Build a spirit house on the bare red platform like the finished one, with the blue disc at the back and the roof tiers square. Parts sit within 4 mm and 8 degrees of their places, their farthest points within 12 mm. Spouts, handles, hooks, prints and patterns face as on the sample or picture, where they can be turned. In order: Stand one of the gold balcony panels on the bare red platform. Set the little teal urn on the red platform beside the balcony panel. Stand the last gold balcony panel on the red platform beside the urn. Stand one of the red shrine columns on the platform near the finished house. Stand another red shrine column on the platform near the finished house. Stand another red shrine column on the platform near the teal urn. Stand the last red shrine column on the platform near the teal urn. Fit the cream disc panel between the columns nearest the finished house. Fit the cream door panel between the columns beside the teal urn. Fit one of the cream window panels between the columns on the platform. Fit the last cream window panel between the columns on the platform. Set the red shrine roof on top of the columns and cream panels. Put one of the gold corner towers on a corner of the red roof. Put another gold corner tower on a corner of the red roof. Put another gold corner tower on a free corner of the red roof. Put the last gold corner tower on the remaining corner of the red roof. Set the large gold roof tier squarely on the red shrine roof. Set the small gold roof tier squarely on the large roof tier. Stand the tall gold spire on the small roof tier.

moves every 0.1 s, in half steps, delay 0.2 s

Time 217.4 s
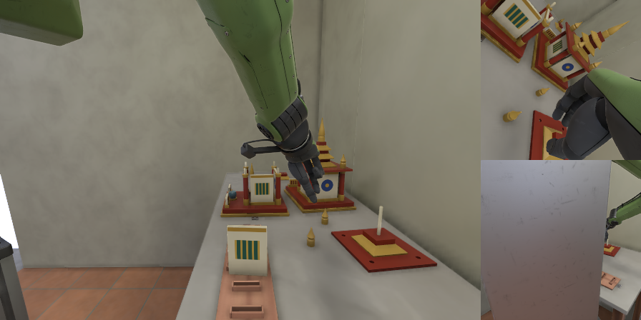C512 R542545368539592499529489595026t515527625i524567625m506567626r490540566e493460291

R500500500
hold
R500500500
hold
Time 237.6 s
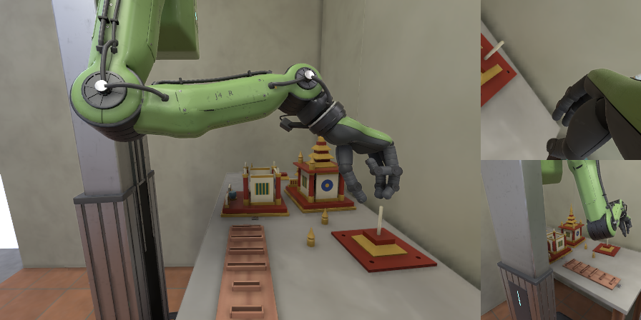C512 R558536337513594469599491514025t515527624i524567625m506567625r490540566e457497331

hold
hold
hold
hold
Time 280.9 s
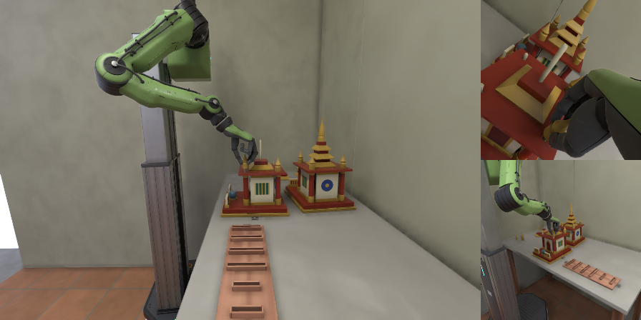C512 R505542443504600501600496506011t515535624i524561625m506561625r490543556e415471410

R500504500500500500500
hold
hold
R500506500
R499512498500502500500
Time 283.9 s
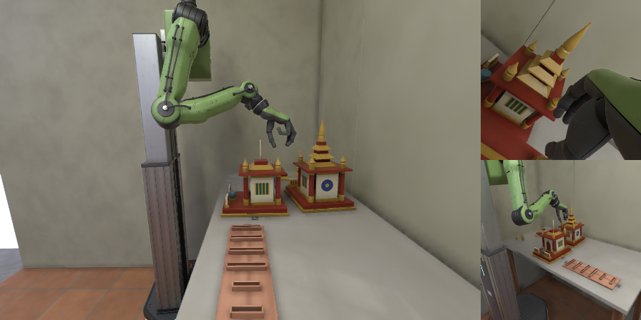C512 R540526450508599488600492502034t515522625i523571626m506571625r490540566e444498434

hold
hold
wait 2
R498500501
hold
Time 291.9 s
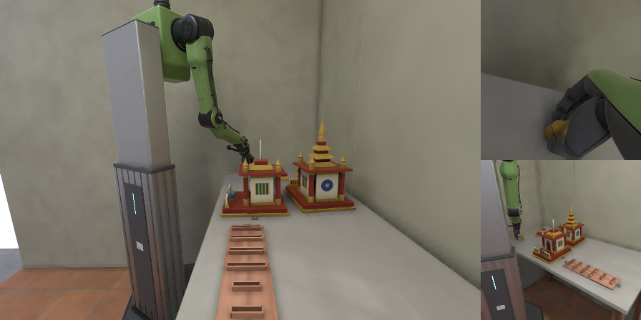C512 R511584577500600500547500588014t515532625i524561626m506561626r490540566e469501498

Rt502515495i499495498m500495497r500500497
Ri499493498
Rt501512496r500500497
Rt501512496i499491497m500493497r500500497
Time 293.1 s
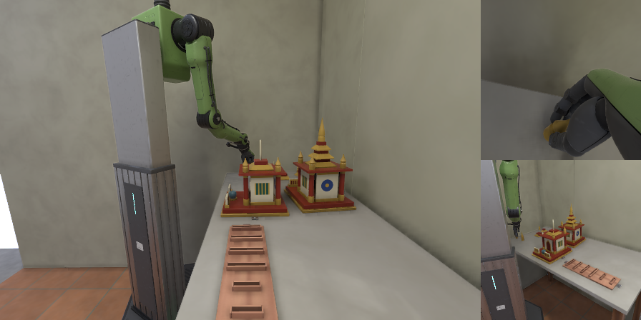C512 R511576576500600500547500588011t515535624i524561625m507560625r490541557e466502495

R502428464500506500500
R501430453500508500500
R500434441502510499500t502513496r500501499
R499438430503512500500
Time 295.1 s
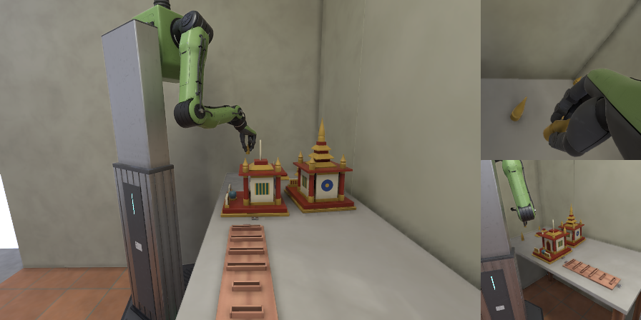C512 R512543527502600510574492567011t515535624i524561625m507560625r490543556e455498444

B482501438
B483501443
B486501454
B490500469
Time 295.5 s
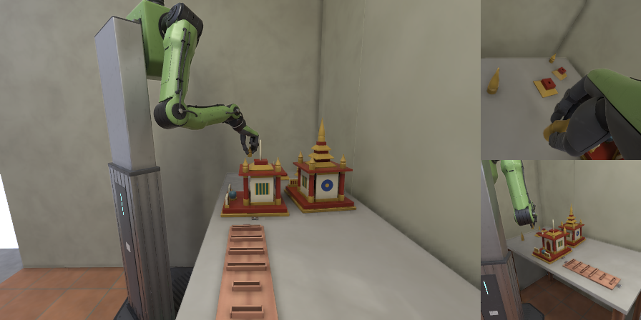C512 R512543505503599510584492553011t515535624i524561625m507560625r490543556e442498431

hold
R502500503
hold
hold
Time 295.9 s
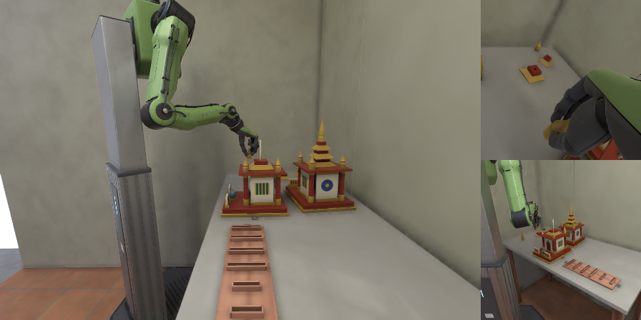C512 R511543498504599510587492549011t515535624i524561625m507560625r490543556e437498428

hold
hold
R499500498
hold
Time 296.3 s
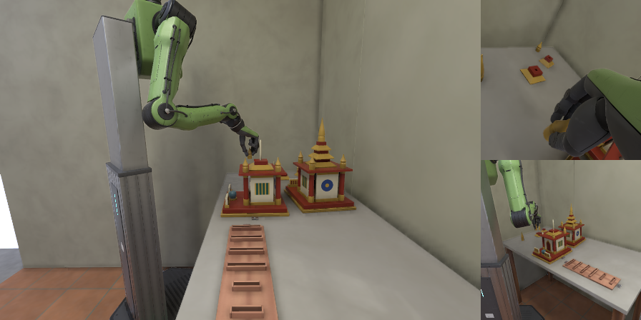C512 R511543498504599509587492549011t515535624i524561625m507560625r490543556e437498429

hold
R500494483497502500500
R500486458
R498476435494504499500
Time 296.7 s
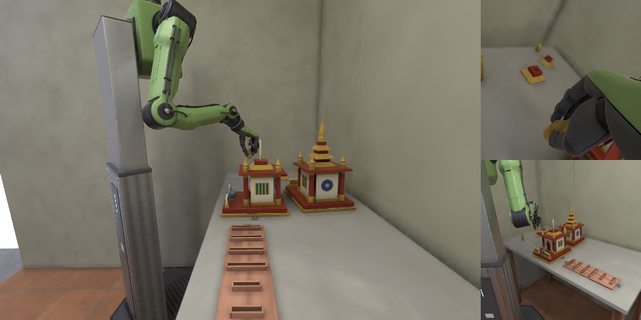C512 R512542496504600508587492548011t515535624i524561625m507560625r490543556e438497427

R493466419493504497500
R486462419492500499500
R481464430493498500500
R481482450494498502500
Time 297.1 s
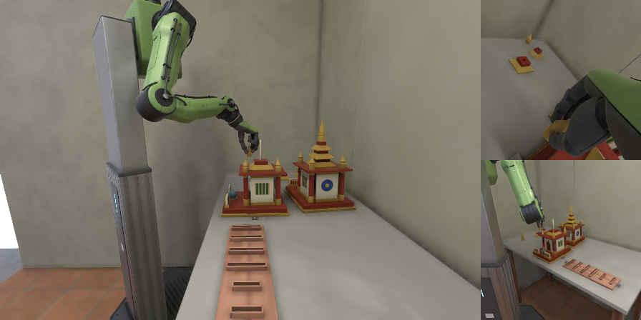C512 R509535479505600503588494548011t515535624i524561625m507560625r490543556e443486406

R483504470497496502500
R490520485498496501500
R497526495
R500518500
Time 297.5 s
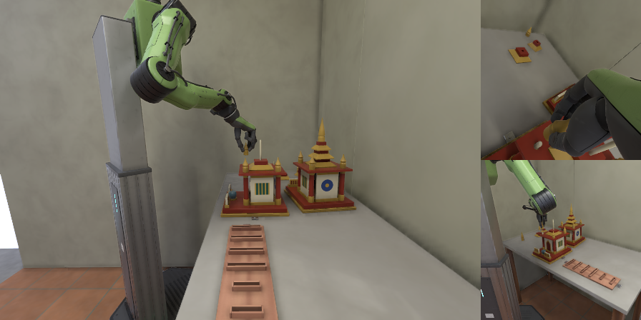C512 R506535472504600501587496550011t515535624i524561625m507560625r490543556e447477395

hold
hold
hold
R498504501
R497508500500498500500
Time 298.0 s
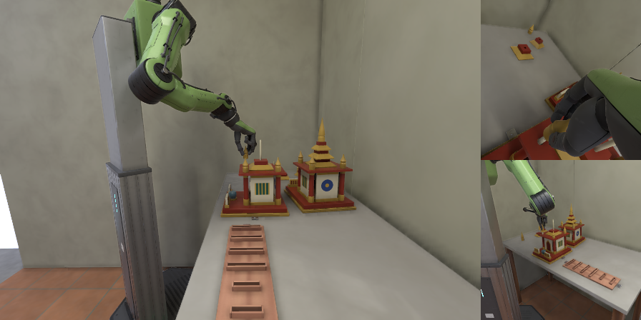C512 R507538472504600501587496550011t515535624i524561625m507560625r490543556e446478396

R497510500
R499512498
R500512500
R500510500
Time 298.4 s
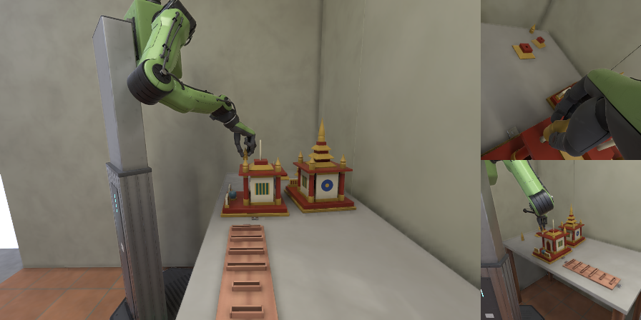C512 R506540472504600501586496551011t515535624i524561625m507560625r490543556e445479397

R500510500500498500500
R500510500
R500506500
hold
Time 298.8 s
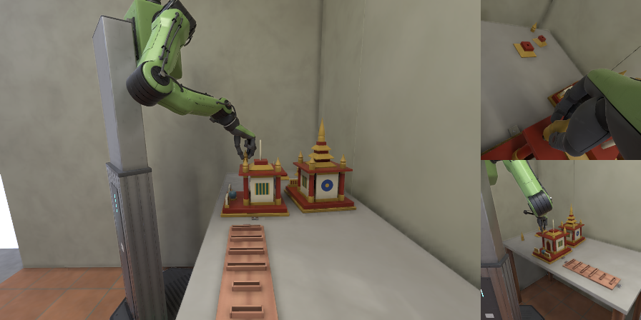C512 R506542472504600501586496551011t515535624i524561625m507560625r490543556e443480398

hold
R500506500
R500514500
R500516500
R500514500
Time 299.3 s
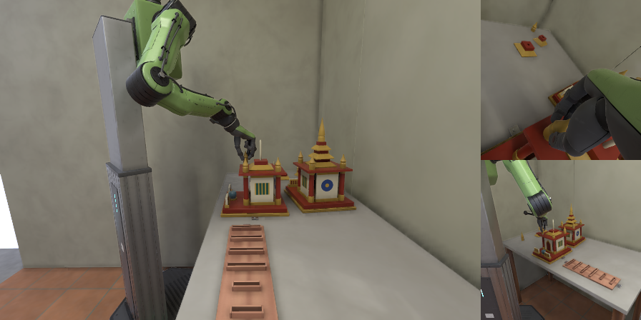C512 R506544472504600501586496551011t515535624i524561625m507560625r490543556e443480399

hold
R499508498
hold
Rm499494498
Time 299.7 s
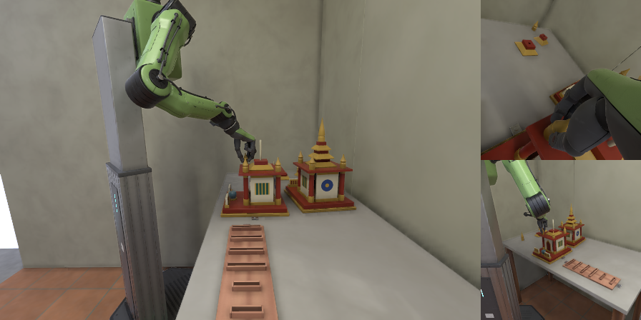C512 R506545472504600502586496552011t515535624i524561625m506560625r490543556e442481400

R500506497t502510497i499494498m499496499
R500504500t501503499i500498499m500499499
R500500500t500499500i500501500m501501500
R500500500500500500500t500498500i500502500m501502500
Rt500497500i500503500m500504500
Rt500496500i500504500m500505500
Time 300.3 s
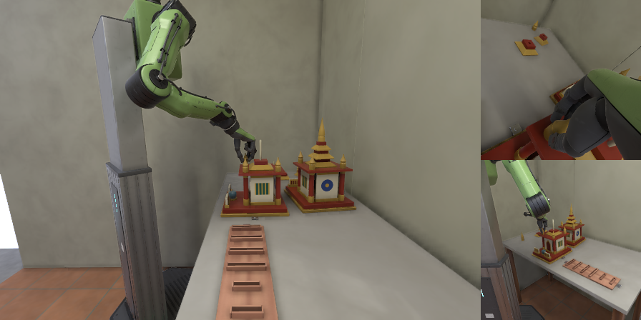C512 R506545472504600502586496552014t515533624i524562625m507561625r490543556e442481400

R500498500t500489500i500510500m500510500r500498504
R501486502t500491500i500507500m500507501r500499505
R501470502t500494500r500500507
R503452500r500499506
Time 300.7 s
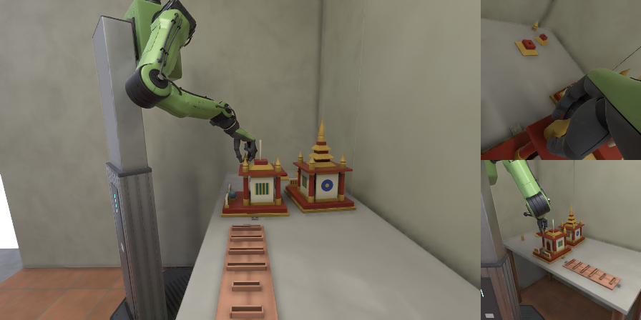C512 R506544472504600502586496552032t515524624i524571625m507570625r490541559e443480399

R510442500496502498500r500499505
R531448502490506497500
R552464504487510495500
R560486508485510493500
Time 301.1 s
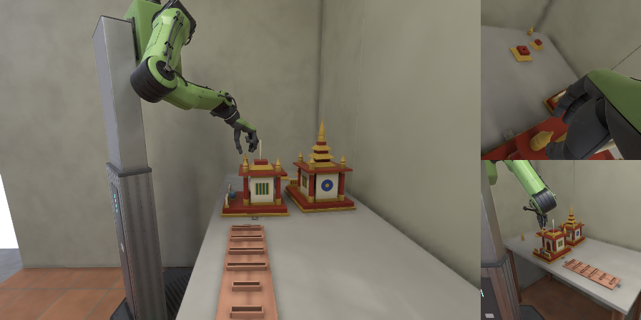C512 R509533472506600498587496550034t515522624i524571625m506571626r490541565e450478396

R559502510485506496500
R547508511489504498500
R533508508492504499500
R518504504496502501500
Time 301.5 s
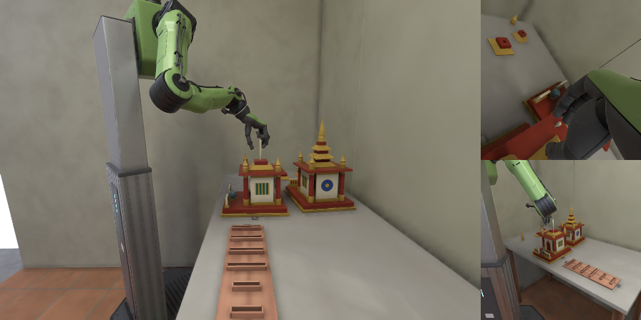C512 R521532474508599488589498545034t515522624i524571625m506571626r490541565e456486405

hold
hold
hold
B503500504
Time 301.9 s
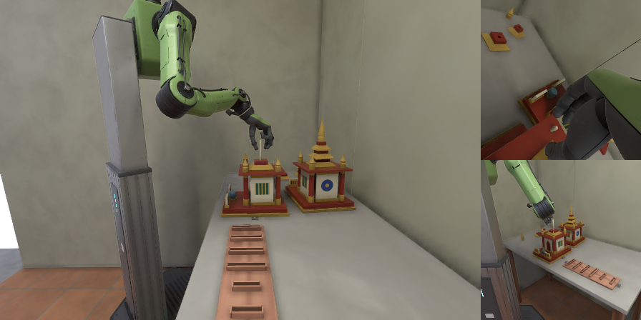C512 R524532474508599486590499544034t515522624i524571625m506571626r490541565e457488408

B510500516
B521501533
R505502506 B531501550
B539502562
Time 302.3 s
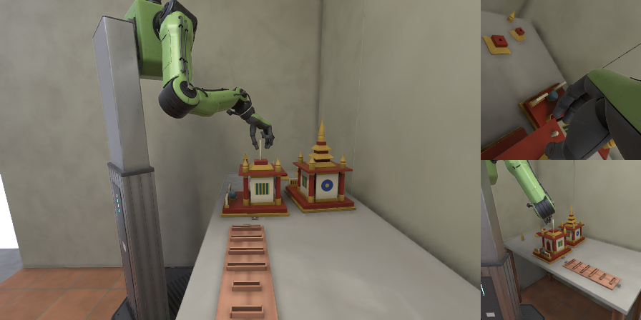C512 R526532481509599486588499548034t515522624i524571625m506571626r490541565e464488413

B543503570
R501500504 B545504573
B544503569
B539503560
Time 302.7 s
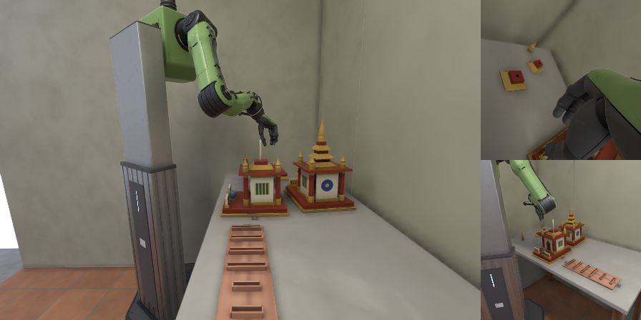C512 R538533518511599488577499564034t515522624i524571625m506571626r490541565e488488438

B532502550
B523502535
B512501518
hold
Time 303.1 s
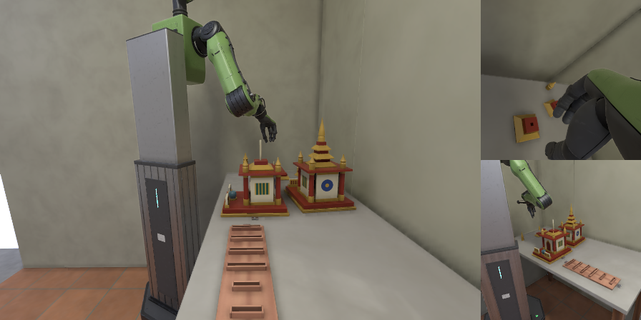C512 R541533548513599489566500575034t515522624i524571625m506571626r490541565e504488460

R497498490
hold
R501500502
hold
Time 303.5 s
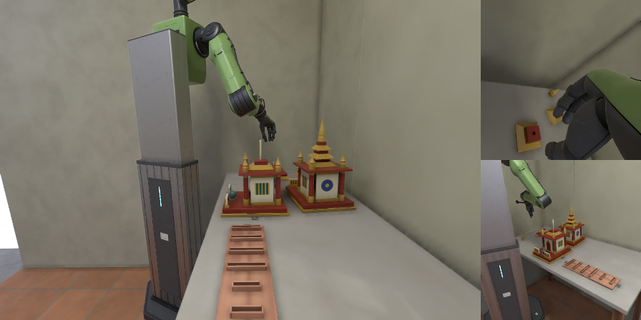C512 R540532547513599490565499576034t515522624i524571625m506571626r490541565e505488461

hold
hold
hold
hold
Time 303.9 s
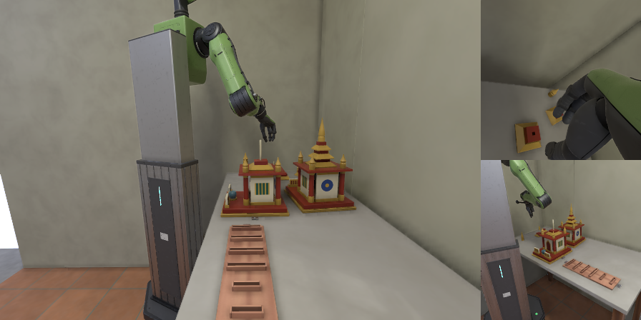C512 R541533548513599490565499576034t515522624i524571625m506571626r490541565e505488461

B500500500
R501506502
R500518500e500518500
R499534498e500536500
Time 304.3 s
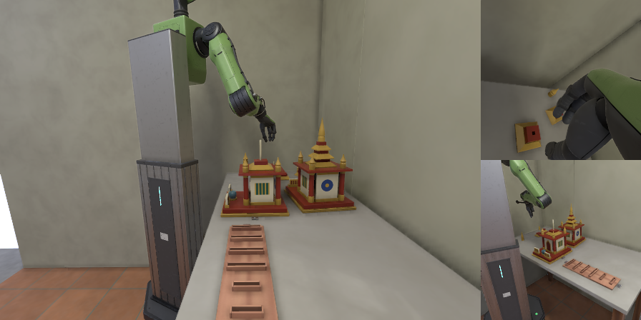C512 R541533548513599490565499576034t515522624i524571625m506571626r490541565e505488461

R499546498e498544501
R498550501e496544501
R498546501e497544502
R498542501e500542500
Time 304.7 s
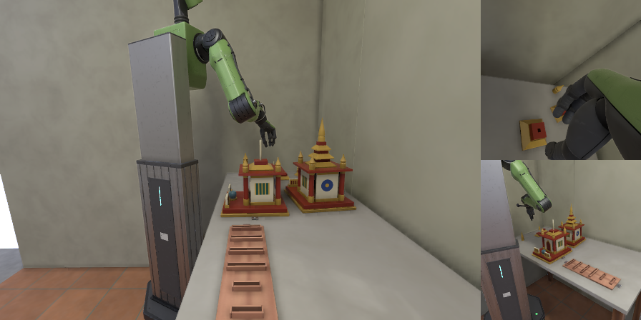C512 R541543548513599490565499576034t515522624i524571625m506571626r490541565e504497461

R500536500e503542500
R500524500e504534499
hold
hold
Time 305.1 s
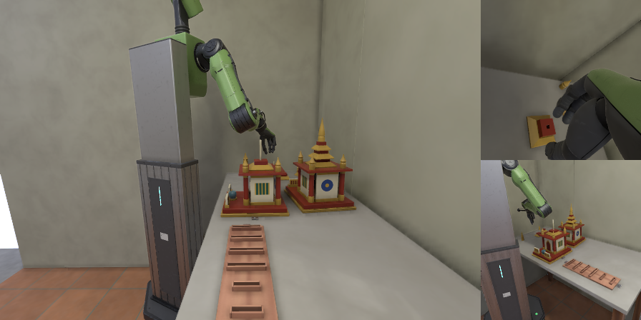C512 R540550548513599490565499576034t515522624i524571625m506571626r490541565e505505461

hold
hold
R500500500
R505502504500502500500t500499500m500501500
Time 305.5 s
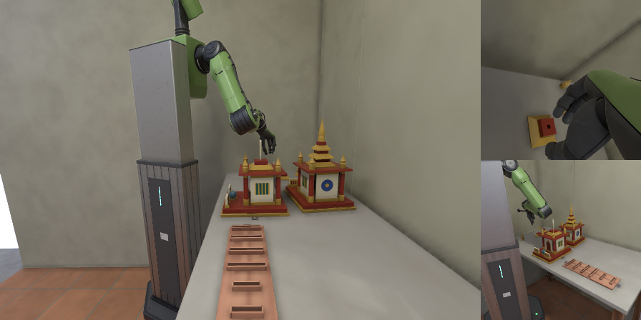C512 R540550548513599490565499576034t515522624i524571625m506571626r490541565e505505461

R517508510500504500500
R532516517502506499500
R546522526502510499500
R562526535502514499500
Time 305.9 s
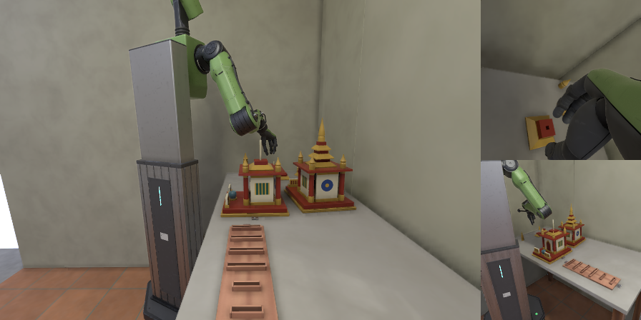C512 R544552550513599490568499574035t515522624i524571625m506572626r490541565e506507464

R575530542504516499500
R581530548504518499500
R583528551504518502500
R582524552506518501500
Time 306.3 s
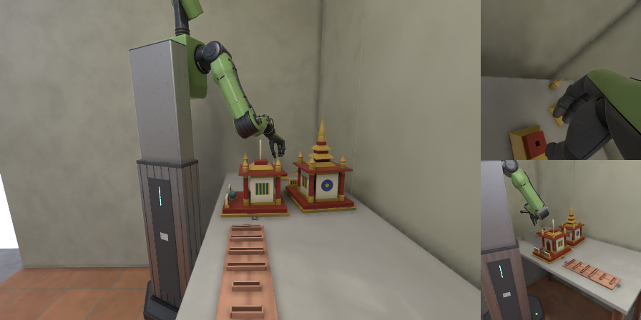C512 R559559559512599491576497565035t515522624i524571625m506572626r490541565e510511477

R580522553507518503500
R577520553507518503500
R573518554505516504500
R567516553506516505500
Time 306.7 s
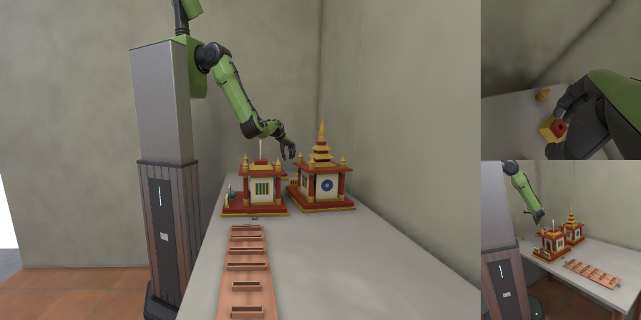C512 R576564571508599493584497554035t515522624i524571625m506572626r490541565e516512496

R559514551506514505500
R550512545506512505500
R538514539506508505500
R527516530505506504500
